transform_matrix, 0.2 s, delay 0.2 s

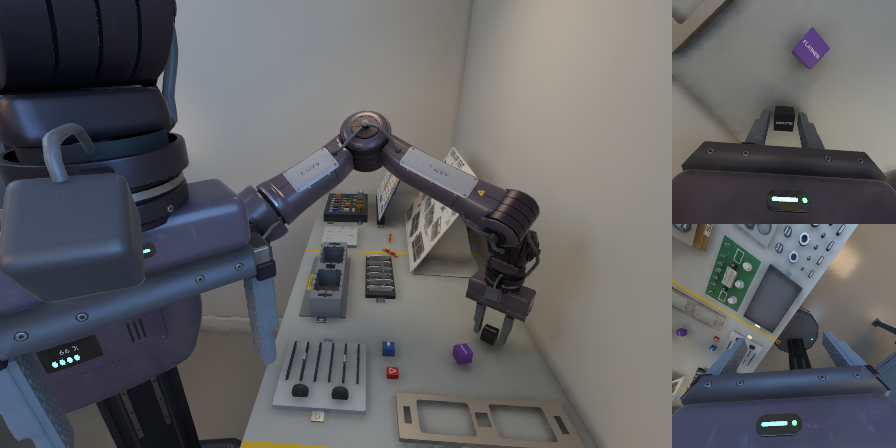R 437 81 355, 0 0 -100, 0 -100 0, 110. L 348 640 29, -1 -1 -100, -97 -24 1, 40. Base. Camera 621 86 536, -76 49 -43, 55 83 -2
right matrix: 1.000 0.000 -0.003 0.437 0.000 -1.000 -0.003 0.081 -0.003 0.003 -1.000 0.355; gripper: 0.110
left matrix: 0.241 -0.971 -0.008 0.348 -0.971 -0.241 -0.008 0.640 0.006 0.009 -1.000 0.029; gripper: 0.040
base: 0.000 0.000 0.000

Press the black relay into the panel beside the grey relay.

right matrix: 1.000 0.000 -0.001 0.437 0.000 -1.000 -0.004 0.080 -0.001 0.004 -1.000 0.355
left matrix: 0.241 -0.971 0.002 0.348 -0.971 -0.241 -0.006 0.640 0.007 0.000 -1.000 0.030; gripper: 0.000
